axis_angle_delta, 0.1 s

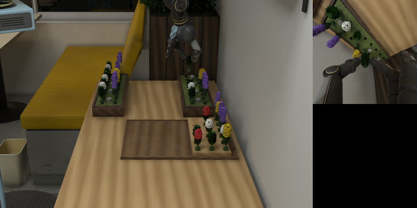R 830 -176 215, 34 10 -94, -28 96 0, 25, tips 0 -24 175, 30 102 174, 0 24 177, -30 98 175. Base. Camera -223 -1707 780, 46 80 -39, 87 -50 0

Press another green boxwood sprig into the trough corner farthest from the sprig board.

position: 3.0 5.2 0.0; rotation: 0.00 -0.07 1.00 7.5; gripper: 1.1; thumb: 0.0 0.7 -0.2; index: 0.0 0.0 0.0; middle: 0.0 -1.2 -0.4; ring: 0.0 0.0 0.0
base: 0.0 0.0 0.0
